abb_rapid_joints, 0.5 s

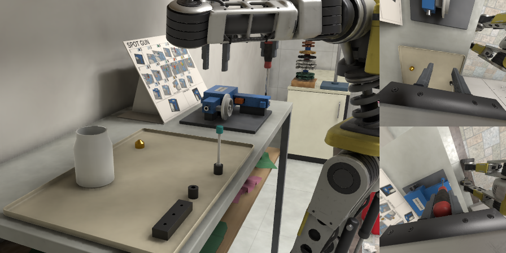R joints 111 36 -100 116 106 -87 160, 366 -108 224, 0 -2 -100, -99 -14 0, 29. L joints 83 63 -66 129 99 -106 -8, 329 231 223, 0 0 -100, -97 -26 0, 46. Torso joints 468. Base. Camera -328 1050 391, 64 -70 -31, -74 -68 1
T_ROB_R: MoveAbsJ [111.3,35.9,-99.7,115.9,106.4,-86.5,159.7], vmax, fine, tool0;
T_ROB_R: g_MoveTo 28.8;
T_ROB_L: MoveAbsJ [82.8,62.6,-65.8,129.2,98.7,-105.7,-8.0], vmax, fine, tool0;
T_ROB_L: g_MoveTo 45.7;
Set_torso [467.5];
Set_base [0.0,0.0,0.0];

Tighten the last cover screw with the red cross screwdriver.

T_ROB_R: MoveAbsJ [110.2,36.5,-96.9,116.1,106.0,-88.3,142.0], vmax, fine, tool0;
T_ROB_R: g_MoveTo 18.8;
T_ROB_L: MoveAbsJ [82.8,62.5,-65.8,129.2,98.7,-105.8,-8.0], vmax, fine, tool0;
Set_base [0.0,-0.1,0.0];
